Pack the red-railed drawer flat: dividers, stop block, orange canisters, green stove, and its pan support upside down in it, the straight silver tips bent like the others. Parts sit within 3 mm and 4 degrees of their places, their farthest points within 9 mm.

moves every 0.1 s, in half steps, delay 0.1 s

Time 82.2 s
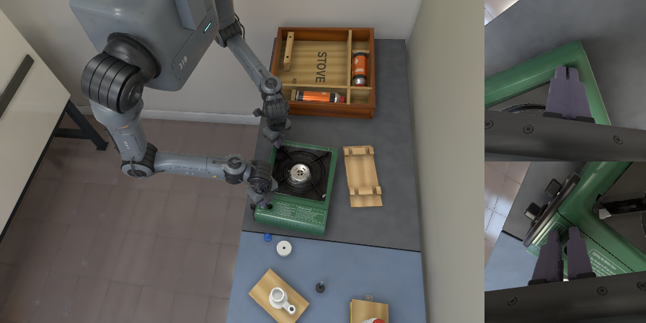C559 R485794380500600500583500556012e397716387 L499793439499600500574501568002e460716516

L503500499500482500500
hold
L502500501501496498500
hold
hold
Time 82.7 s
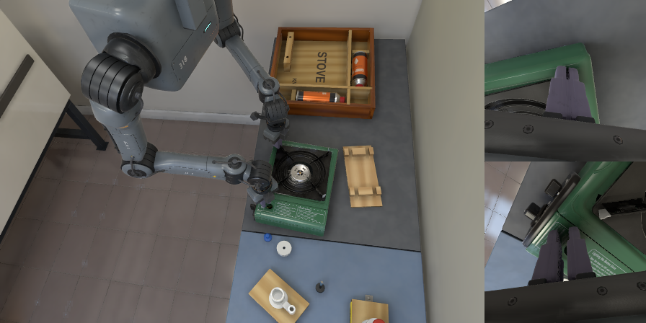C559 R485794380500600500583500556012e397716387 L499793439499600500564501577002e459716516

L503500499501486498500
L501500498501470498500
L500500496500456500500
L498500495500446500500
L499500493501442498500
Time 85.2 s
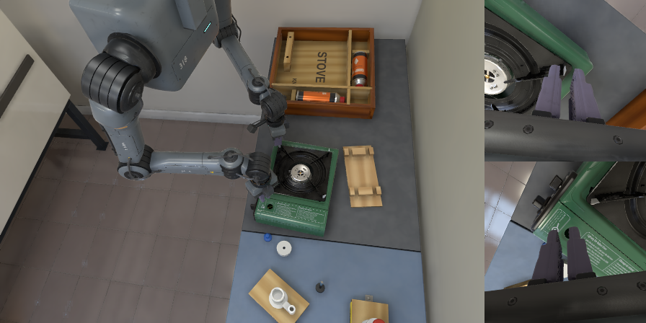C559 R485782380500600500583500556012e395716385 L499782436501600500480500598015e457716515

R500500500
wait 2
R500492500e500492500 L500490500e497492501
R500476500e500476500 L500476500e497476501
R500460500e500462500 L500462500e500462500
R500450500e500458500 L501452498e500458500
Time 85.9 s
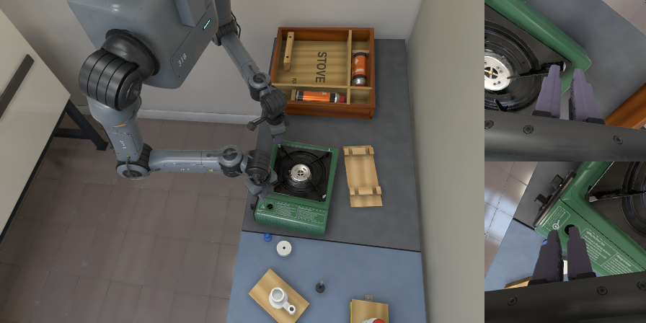C559 R485777380500600500583500556012e395714384 L499778436500600500480500598015e457713516

R500452500e500458500 L501450498e499458502
R500456500e500460500 L502454501e499458502
R500460500e500460500 L499460502e499460502
R500462500e500460500 L499464502e500460500
R500470500e502460501 L500470500e500460500
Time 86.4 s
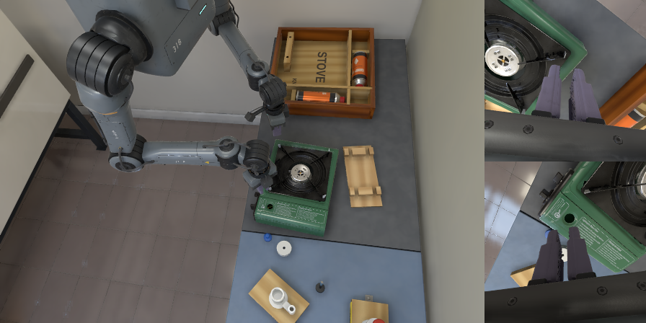C559 R485765380500600500583500556012e395702384 L499765436500600500480500598015e457702516

R500486500e501472503 Le501472498
L500498500
hold
L500498500
hold
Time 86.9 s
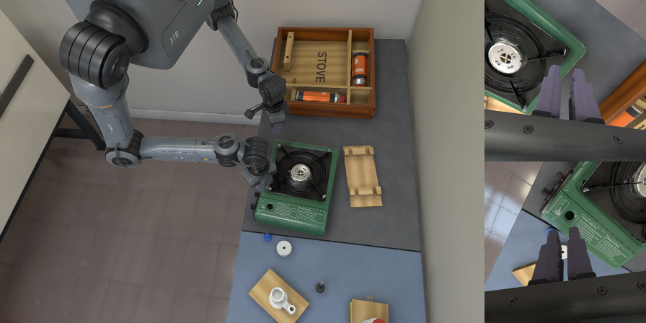C559 R485762380500600500583500556012e395696385 L499762436500600500480500598015e457696515

R499500502500500500506 L500500500500500500497
R501502503500492500500 L507504499500506500500
R501506503500482500500 L516508499500516500500
R504514506500468500500 L530514499500528500500
R504522511500454500500 L538522499500540500500
R505524513500446500500 L547528499500548500500
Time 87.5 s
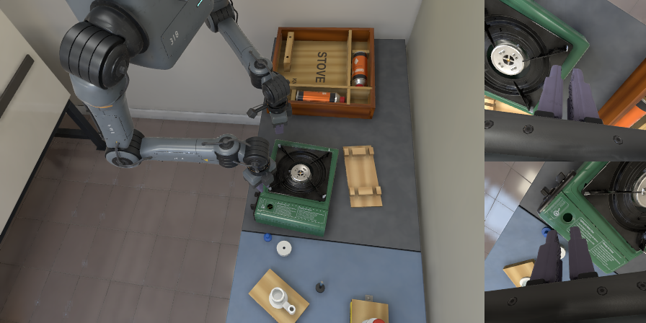C559 R485764381500600500574500567018e395697385 L503764436500600500493500600012e457696513

R503526512500442500500 L553530497500552500500
R505528513500440500500 L553528497500554500500
R505528513500440500500 L552528499500554500500
R503526512500440500500 L554530499500552500500
R505526513500440500500 L555530498500552500500
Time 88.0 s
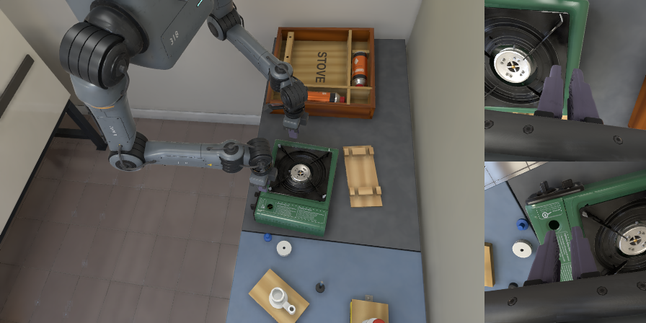C559 R486771385500600500528500596018e398697382 L516772435500600500541500591012e462698505

R504528515500440500500 L553528497500552500500
R505528513500440500500 L553528497500552500500
R503526512502442501500 L552528499500552500500
R505524513502446501500 L549526499500548500500
R502518510500458500500 L538520501500536500500
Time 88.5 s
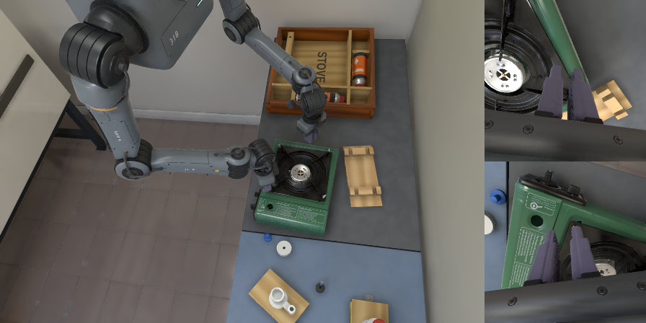C559 R487779388500600500470500595018e403698375 L531780434500600500581500559012e477698499

R500512504500472500500 L523514498500524500500
R501506503500486500500 L510508498499514502500
R499502502500496500500
hold
L500500500
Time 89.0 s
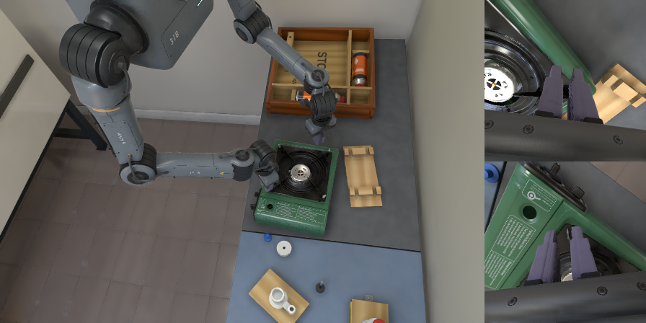C559 R488782390500600500448500586018e406697371 L537784434499600500591501541012e485697497

hold
R502506501 L500506500
R502514501 L500514500
R501524503500502500500 L500524500
R501532503 L500532500
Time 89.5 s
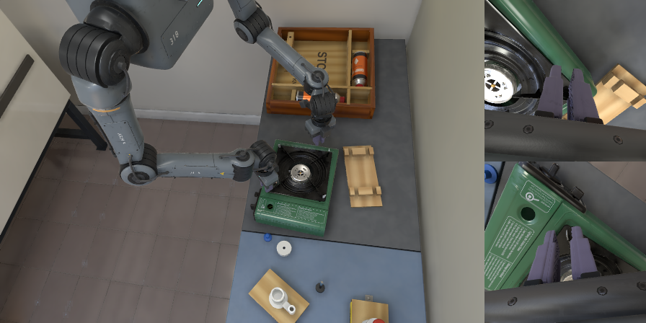C559 R487783390500600500449500586018e406697371 L537785434499600500591501541012e485697497

R502534501500502500500 L500534500499502497500
R502532501 L500530500
R502526501 L499526502500500500500
R500518500 L500518500
L498510499
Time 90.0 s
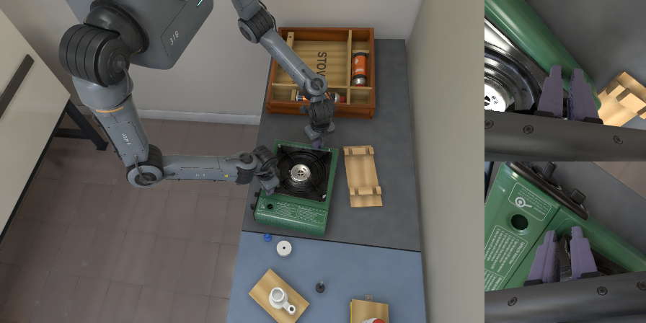C559 R488792391500600500450500587018e411698370 L537794435500600500591500541012e489696496

L496512503
R497500501500500500482
hold
hold
hold
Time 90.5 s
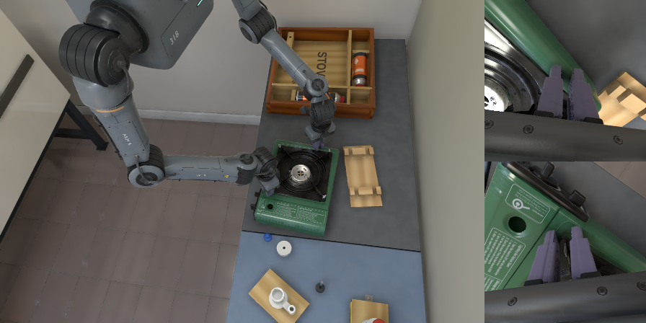C559 R488793391500600500450500587011e411697369 L538794434500600500591500541013e489696495

hold
hold
R501500498500490500500
R502500496500478500500
R503500495501466498500
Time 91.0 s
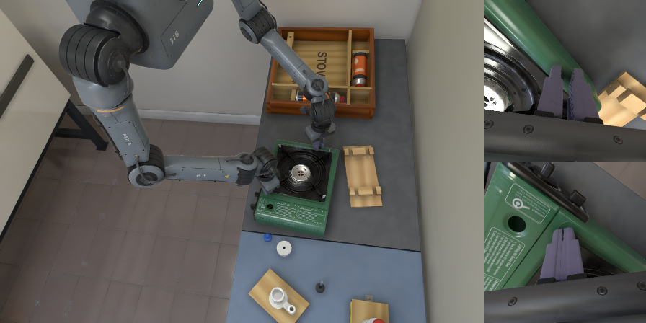C559 R488793391499600500447500585000e411697369 L538794434500600500591500541013e489696495

R504500497501456498500
R504500497500458500500
R503500499500470500500
R502500501500484500500 L495512502
R502500501502492501500
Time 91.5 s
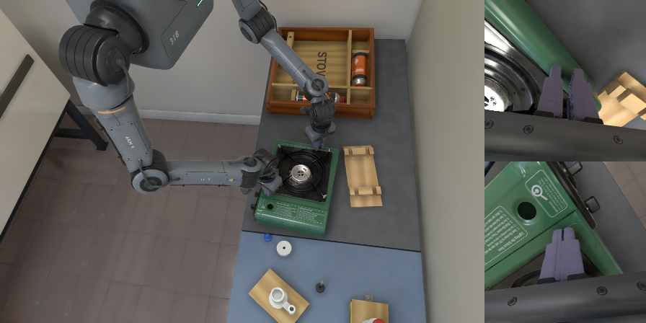C559 R489793389500600499424500564001e414697364 L538794434500600500591500541013e489696495

hold
hold
R502500501500486500500
R504500502500472500500
R504500500502458501500
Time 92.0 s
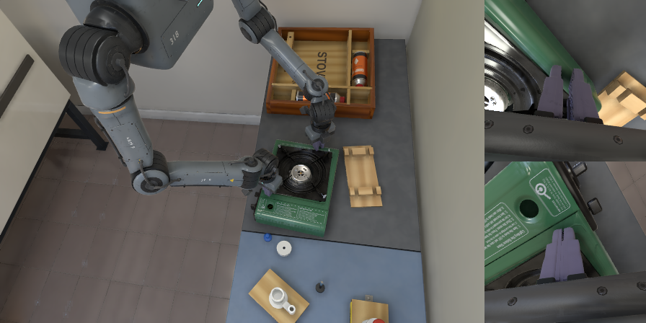C559 R489793389500600499420501560001e415696363 L538794434500600500591500541012e489696495

R507500499502446501500
R507500499502440501500
R508500502502440501500
R508500502502440501500
R507500504502442501500
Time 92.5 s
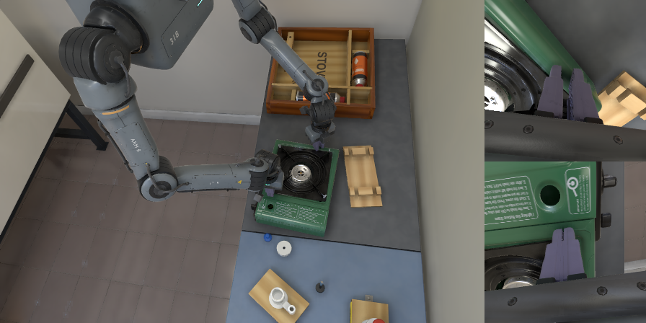C559 R491793388500600499401501517001e422694357 L538794434500600500591500541012e489696495

R505500503502452501500
R503500504502464501514
R501500503502480501500
hold
hold
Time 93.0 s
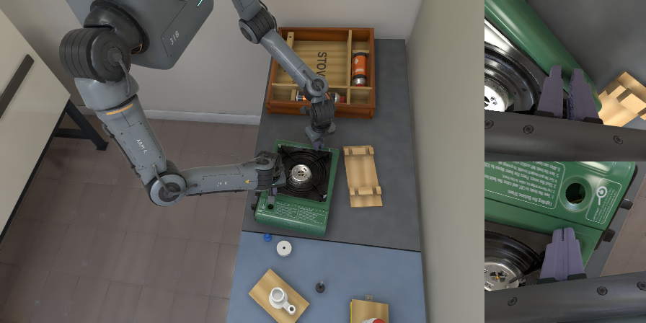C559 R492793388501600500402501481001e427692353 L538794434500600500591500541012e489696495

hold
R499500502
hold
hold
R498490499 L496494503
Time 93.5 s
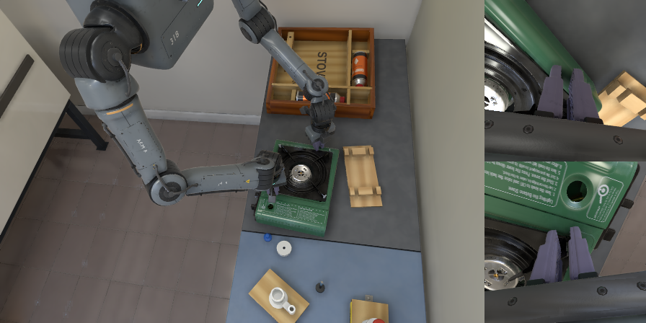C559 R492793389500600500402500479015e428692353 L538794434500600500591500541012e489696495

R500478500 L497474505
R502462501500502500500 L506450516
R505452503500508500509 L512438535500498500500
R507458508500520500500 L520452563500494500500
R512472512499532502500 L528472589500492500500
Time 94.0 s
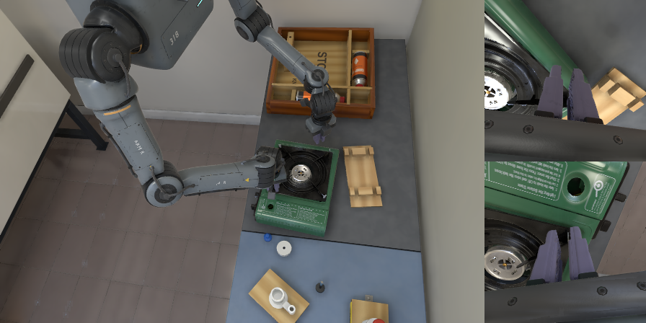C559 R493785389501600501402501482015e425692353 L538784438500600500591500541012e484697500

R519486516499544502500 L532486604502492501500
R524498519500552500500 L532492603502492501500
R523502518500554500500 L523496576500494500500e497496530
R522502519500554500500 L514496549500496500500
R523502518500554500500 L508498524
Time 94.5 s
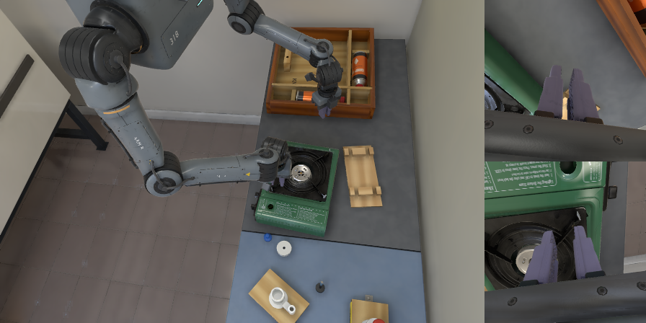C559 R497781393500600501403500524024e425696362 L546780463500600500588500547012e480697509

R523502518500554500500
R523502518498554499500
R524502519498554499500
R522502519500552500500
R519502516500548500500
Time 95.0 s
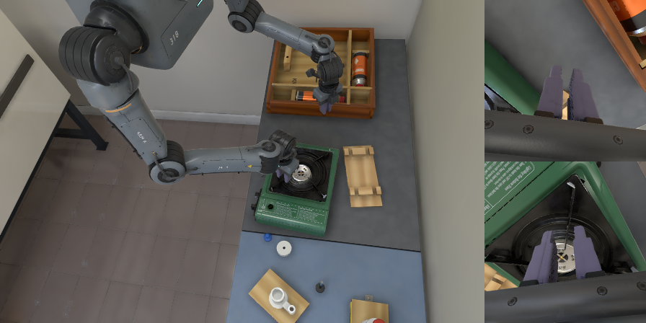C559 R504782399500600500429500570024e426697372 L547780466500600500588500548012e480697510

R514502511500536500500
R510500507500524500500
R505500504
hold
hold
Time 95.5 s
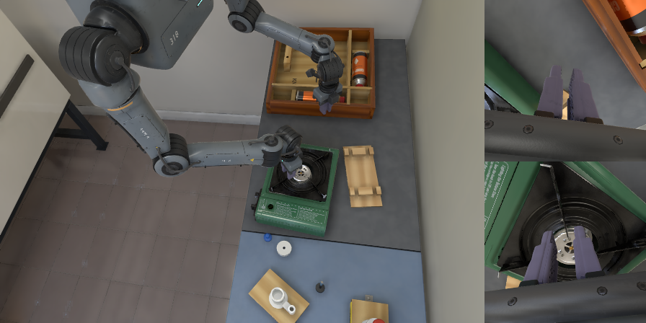C559 R507782402500600500452500588024e427698376 L547780466500600500588500548012e480697510

hold
R500508500
R500518500500498500500
R500528500500496500500
R500534500500494500500
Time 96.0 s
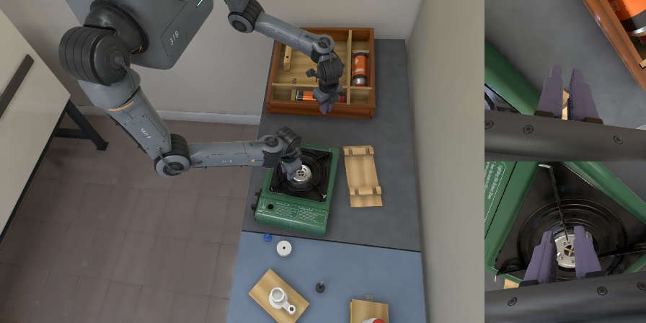C559 R507785402500600500451500587024e428697376 L547780466500600500588500548012e480697510

R502534501
R501530503
R500522500
R500514500
R499508502
